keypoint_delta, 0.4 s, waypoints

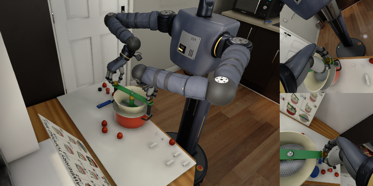R -91 625 943, 0 100 0, -89 0 -45, 20, tips 15 28 124, 24 63 125, 7 63 125, -10 43 56, -22 42 51. L 89 625 809, 0 100 0, -44 0 -90, 20, tips 16 -29 124, 24 -64 125, 6 -64 125, -10 -43 56, -22 -42 51. Camera 827, 4 59 81, 100 -6 0

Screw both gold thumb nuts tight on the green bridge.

R502499500488500482509500519t502515496i499493498m500493497r500500500l500500501 L500500500497500521502500479t500486496i498507498m500506498r500500500l500500500
